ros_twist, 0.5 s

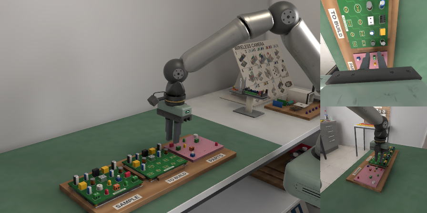R 414 425 931, 0 1 -100, 100 0 0, 21. Camera -306 1200 1397, 67 -67 -32, -70 -72 3

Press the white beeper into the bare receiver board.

twist: {linear: {x: 0.044, y: -0.212, z: -0.005}, angular: {x: 0.00, y: 0.00, z: 0.00}}
gripper: {position: 0.021}
